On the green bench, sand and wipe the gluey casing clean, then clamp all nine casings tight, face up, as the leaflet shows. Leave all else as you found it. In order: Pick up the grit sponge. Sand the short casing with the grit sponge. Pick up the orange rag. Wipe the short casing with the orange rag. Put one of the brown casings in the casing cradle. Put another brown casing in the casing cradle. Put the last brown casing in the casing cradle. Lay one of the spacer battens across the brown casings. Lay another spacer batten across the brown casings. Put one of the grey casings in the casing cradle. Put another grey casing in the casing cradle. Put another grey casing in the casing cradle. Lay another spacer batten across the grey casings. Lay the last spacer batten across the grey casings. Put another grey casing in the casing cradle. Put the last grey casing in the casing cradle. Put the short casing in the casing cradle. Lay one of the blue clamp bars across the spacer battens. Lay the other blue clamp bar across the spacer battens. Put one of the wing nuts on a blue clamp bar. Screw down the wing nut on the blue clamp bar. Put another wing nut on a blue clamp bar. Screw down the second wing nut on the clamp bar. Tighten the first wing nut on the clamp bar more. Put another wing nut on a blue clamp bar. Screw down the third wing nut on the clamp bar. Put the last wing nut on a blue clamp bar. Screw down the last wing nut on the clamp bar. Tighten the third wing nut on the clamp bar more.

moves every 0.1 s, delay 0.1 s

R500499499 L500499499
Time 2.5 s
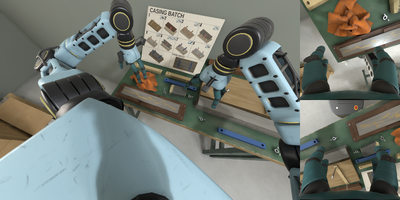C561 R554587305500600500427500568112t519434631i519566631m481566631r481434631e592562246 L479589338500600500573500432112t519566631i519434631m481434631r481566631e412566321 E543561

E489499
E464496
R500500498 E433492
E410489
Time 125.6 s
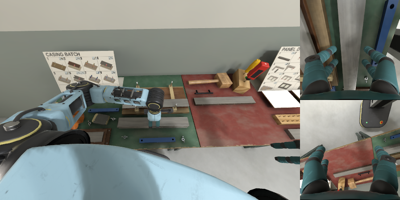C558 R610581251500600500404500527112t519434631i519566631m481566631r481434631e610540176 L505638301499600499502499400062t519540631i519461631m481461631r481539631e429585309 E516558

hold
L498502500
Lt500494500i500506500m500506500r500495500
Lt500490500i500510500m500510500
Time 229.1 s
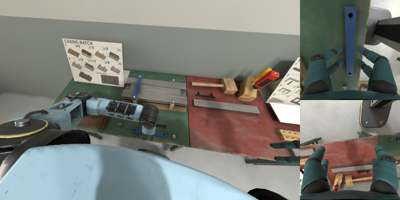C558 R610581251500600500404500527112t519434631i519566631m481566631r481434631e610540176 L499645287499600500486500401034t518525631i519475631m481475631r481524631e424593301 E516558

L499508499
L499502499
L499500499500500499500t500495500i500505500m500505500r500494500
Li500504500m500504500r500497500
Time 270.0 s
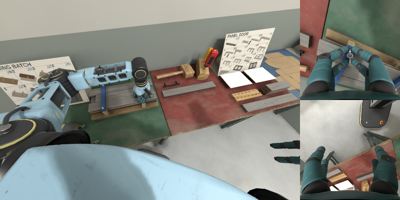C558 R610581251500600500404500527112t519434631i519566631m481566631r481434631e610540176 L489624330500600500421500439008t519512631i519488631m481488631r481512631e416572310 E516558

L499498499
L499493499
L499487499t500495500i500506500m500504501r500496501
L499484499505500504500
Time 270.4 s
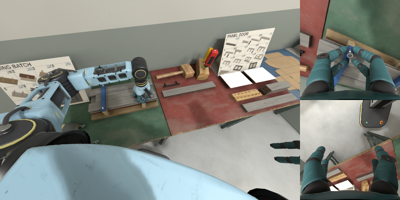C558 R610581251500600500404500527112t519434631i519566631m481566631r481434631e610540176 L489623330500600500421500439012t519514631i519486631m481486631r481514631e416572310 E516558

L499485501510500508500t500495500i500506500m500505500r500495500e510491508
L500488510514500511500t500495500i500506500m500506500r500494500e514491510
L499492521515500512500t500495500i500505500m500506500r500494500e518490511
L499494523515500512500t500499499i500503499m500502499r500498499e520493510
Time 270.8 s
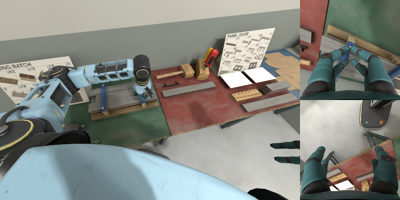C558 R610581251500600500404500527112t519434631i519566631m481566631r481434631e610540176 L489618331493599509421500439000t519508631i519492632m481491631r481509631e418569312 E516558

L500496519515500511500t500494497i500509496m500508496r500492496
L506503507511500507500t500495498i500508497m500506497r500494497
L512511497506500504500r500494498
L512513487
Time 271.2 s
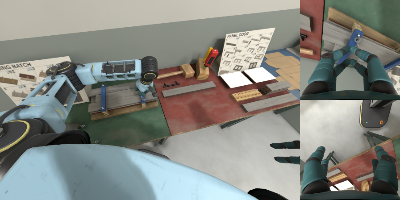C558 R610581251500600500404500527112t519434631i519566631m481566631r481434631e610540175 L489617338480595525421500439000t519506631i519494631m481494631r481506631e424567315 E516558

L507509480500499500500
L496505475500496499500e498500499
L486502474500492499500t500496498i500506497e490494499
L476500478500489500500t500497499r500495498e483488499
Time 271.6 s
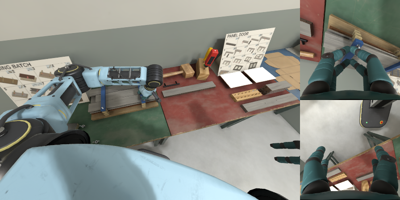C558 R610581251500600500404500527112t519434631i519566631m481566631r481434631e610540175 L492621333479594527422500438000t518505631i519494632m481494631r481506631e428570315 E516558

L471500484499487500500t500498499m500505498e480485498
L471500496499487500500
L476500506499486500500i500506497
L485500517500487501500
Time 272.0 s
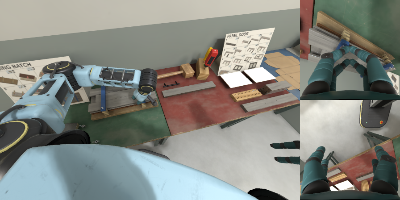C558 R610581251500600500404500527112t519434631i519566631m481566631r481434631e610540176 L484621327476594524431500427000t519506631i519493632m481494631r481506631e421565315 E516558

L494500524500487501500r500496498
L505500528500487500500t500498498i500505498
L514501527500487500500
L521501519500487500500i500503498m500504498
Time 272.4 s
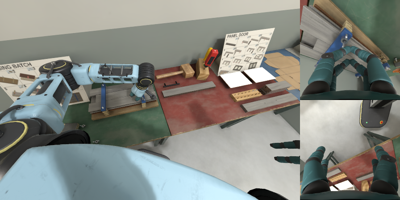C558 R610581251500600500404500527112t519434631i519566631m481566631r481434631e610540176 L482621334472594519444500417000t519507631i519496631m481494631r481506631e421565315 E516558

L524500508501487500500t500497499i500503498e530497509
L521499494501487500500t500498499e526492508
L517499483501487500500t500493496i500509495m500512494r500489494e517490506
L508500474501487499500t500488493i500516490m500519489r500481489e511486505
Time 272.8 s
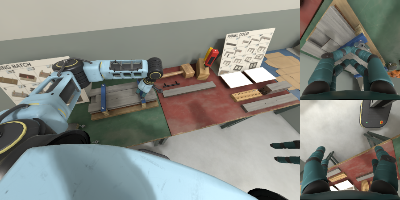C558 R610581251500600500404500527112t519434631i519566631m481566631r481434631e610540175 L489621338469594514457499410000t518507631i519496630m481493631r481506631e431564317 E516558

L500500468500487499500t501488493i500518488m500521488r500480488e501486503
L489500468500487500500t501495498i500511494m500512494r500489494e492488501
L481500472499487500500t500502501i500501499m500502499r500498499e486490499
L476500483500487500500m500501499r500499499e483488498
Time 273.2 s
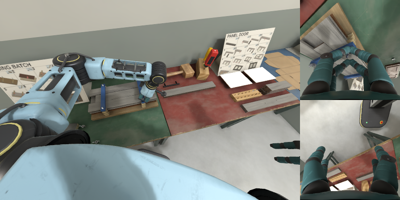C558 R610581251500600500404500527112t519434631i519566631m481566631r481434631e610540175 L490621329467594510472500404000t519505629i519495630m481494630r481505630e432560319 E516558

L476500495499487500500t500501500i500501499
L478500508499487500500t500498499i500506497m500505497r500494497
L483500519499487500500t500492496i500513493m500514493r500486493
L491500527500487500500t500492495i500513493m500514492r500486492
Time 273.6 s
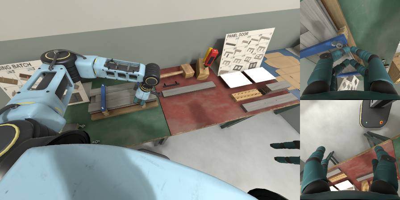C558 R610581251500600500404500527112t519434631i519566631m481566631r481434631e610540176 L483621325466594504487500401000t518508630i519495629m481493630r481506630e426557318 E516558

L499501530500487500500t500498499i500502500m500504498r500496498
L508501527500487501500t500501500i500498501m500501499r500499499
L516501519500487500500t500505502i500492503m500497502r500503502
L521500506501487500500t500509501i500489502r500502501
